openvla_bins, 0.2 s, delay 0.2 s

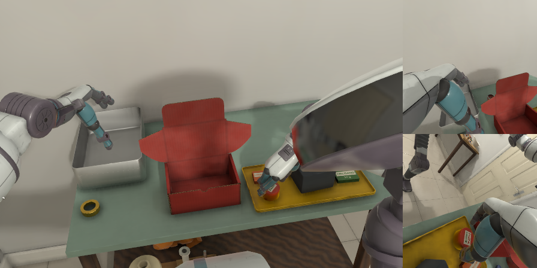R 216 155 1148, -13 62 77, -78 41 -47, 47, tips 22 11 153, 22 103 154, 8 54 92. L -247 -33 983, 46 47 75, 16 79 -60, 119, tips 21 14 152, 30 -130 154, 6 -130 154. Base. Camera 883, -7 -80 -60

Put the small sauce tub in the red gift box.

127 132 133 128 128 128 103 128 128 128 128 128 128 128 128 128 128 128 128 128 128 128 255 128 128 128 128 128 128 128 128 128 128 128 128
